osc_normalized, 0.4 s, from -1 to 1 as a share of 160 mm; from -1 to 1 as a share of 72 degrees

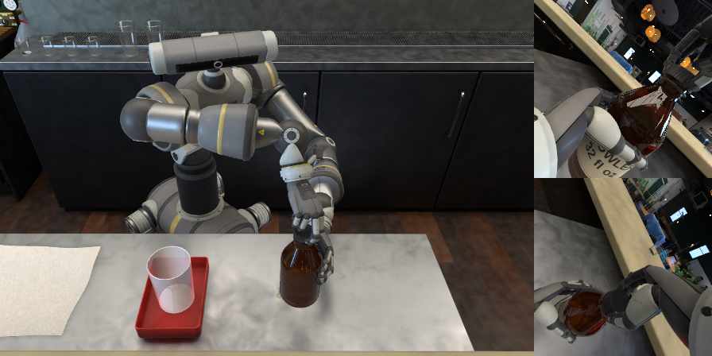R 756 -217 211, -3 -17 -98, 96 -28 2, 35, tips 14 14 105, 21 62 105, 5 61 105, -9 36 47, -18 36 43. L 755 -210 101, 0 -100 -8, -100 0 0, 81, tips 12 13 102, 18 -91 103, 4 -88 105, -11 -88 102, -24 -84 88. Camera 1132 -704 838, -56 55 -62, 71 71 0

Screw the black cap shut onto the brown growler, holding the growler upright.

[0.000, 0.000, 0.000, 0.000, 0.000, 0.000, 0.43, -0.028, -0.225, 0.075, 0.020, 0.131, 0.037, 0.002, 0.112, 0.042, 0.000, 0.000, 0.000, 0.000, 0.000, 0.000, 0.000, 0.000, 0.000, 0.000, 0.000, 0.000, -0.85, 0.000, 0.000, 0.000, 0.000, 0.000, 0.000, 0.000, 0.000, 0.000, 0.000, 0.000, 0.000, 0.000, 0.000, 0.000]
